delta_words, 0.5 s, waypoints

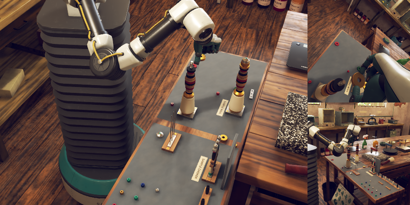R 173 778 1074, 0 100 0, 44 0 90, 17, tips 18 24 107, 18 68 108, 7 45 63, -10 43 56, -22 41 51. Base. Camera 1895, 1 67 74, 100 -1 0

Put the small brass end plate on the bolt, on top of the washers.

R left 27 down 3 near 3 tipaway 0 close 15t500509497i501490496m500500500r500500500l501499501
